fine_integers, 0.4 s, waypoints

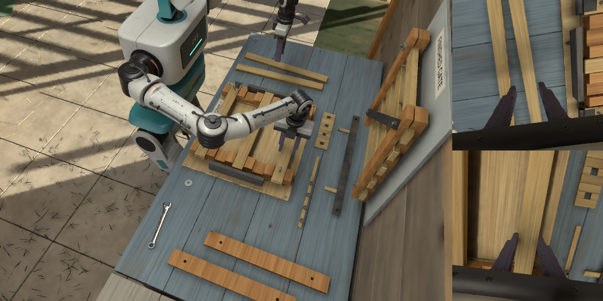R 556 -105 49, 0 1 -100, 100 0 0, 39. L 391 329 128, 0 -1 -100, 0 -100 1, 48. Base. Camera 594 -849 1023, -21 55 -81, 93 36 0
55565,-10531,4928,-22120,-22206,-88,3916,39111,32918,12780,31318,-6,47,4817,0,0,0

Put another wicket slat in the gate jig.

55564,-10532,4830,-22124,-22210,-96,5416,39114,32953,12765,31317,-6,45,4817,-2,-2,1
